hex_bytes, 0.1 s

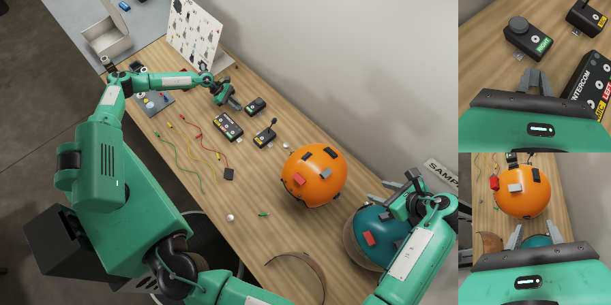R 340 874 289, -37 76 53, 79 -5 61, 51. L -102 1186 857, 65 71 -29, -40 -1 -92, 20. Base. Camera 1205, -11 89 45, 99 12 0

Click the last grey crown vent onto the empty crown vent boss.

8008008008008008008968288017DF800800800FFF800800800
